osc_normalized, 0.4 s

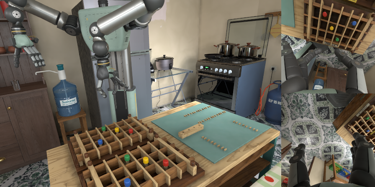R 485 -271 442, 0 0 -100, 0 100 0, 126, tips 0 -75 145, 23 74 147, 0 74 147, -23 74 147. L 430 138 269, -4 4 -100, 81 -58 -6, 34, tips 0 27 145, 23 -101 131, 0 -25 146, -23 -102 129. Base. Camera 1210 511 542, -92 -24 -32, -23 97 -6

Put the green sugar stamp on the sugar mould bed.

[0.000, 0.006, 0.001, 0.000, 0.000, 0.000, -1.00, 0.000, 0.000, 0.000, 0.000, 0.000, 0.000, 0.000, 0.000, 0.000, 0.000, 0.000, 0.000, -0.326, 0.491, 0.029, 0.000, 0.000, 0.000, 0.46, 0.000, 0.000, 0.000, 0.000, 0.000, 0.000, 0.000, 0.000, 0.000, 0.000, 0.000, 0.000, 0.000, 0.000, 0.000]
